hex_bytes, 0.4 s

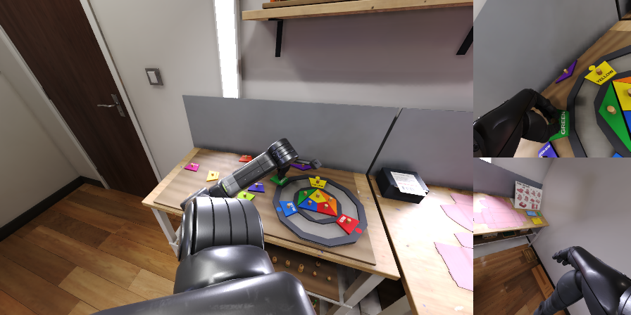R 365 30 -411, 0 100 0, 98 0 19, 96, tips 15 -12 123, 21 106 124, 4 106 125, -13 107 122, -28 104 102. L 156 499 544, -8 99 9, -34 5 -94, 4, tips 15 -36 125, 24 -55 126, 6 -56 126, -10 -40 63, -21 -39 57. Base. Head 79 36. Camera 582, -3 59 81, 100 5 0

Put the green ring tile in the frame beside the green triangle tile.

8007F97FE8008008000008008008008008008008008008008008008008008008008C07C88C980F7FA82FFF6800800800800800800800800800800800800800800800800800800800800
